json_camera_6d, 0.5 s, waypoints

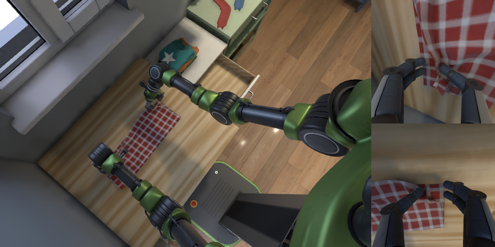R -161 -113 1203, -3 28 96, 60 -77 24, 40, tips 0 -29 146, 12 28 147, -12 28 147. L -348 186 1116, -30 6 95, 66 73 17, 29, tips 0 23 145, 12 -23 147, -12 -23 146. Base. Camera 1918, 3 -28 -96
{"right": {"position": [-0.161, -0.113, 1.203], "rotation": [-0.802, -0.580, 0.141, 0.596, -0.767, 0.238], "gripper": 0.040, "thumb": [0.000, -0.029, 0.146], "index": [0.012, 0.028, 0.147], "middle": [-0.012, 0.028, 0.147]}, "left": {"position": [-0.348, 0.186, 1.116], "rotation": [0.685, -0.681, 0.259, 0.663, 0.730, 0.167], "gripper": 0.029, "thumb": [0.000, 0.023, 0.145], "index": [0.012, -0.023, 0.147], "middle": [-0.012, -0.023, 0.146]}, "base": [0.000, 0.000, 0.000]}

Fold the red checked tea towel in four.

{"right": {"position": [-0.169, -0.112, 1.165], "rotation": [-0.802, -0.580, 0.142, 0.596, -0.767, 0.238], "gripper": 0.040, "thumb": [0.000, -0.030, 0.146], "index": [0.012, 0.028, 0.147], "middle": [-0.012, 0.028, 0.147]}, "left": {"position": [-0.350, 0.177, 1.091], "rotation": [0.682, -0.681, 0.267, 0.635, 0.733, 0.246], "gripper": 0.040, "thumb": [0.000, 0.029, 0.145], "index": [0.012, -0.027, 0.147], "middle": [-0.012, -0.027, 0.146]}, "base": [0.000, 0.000, 0.000]}
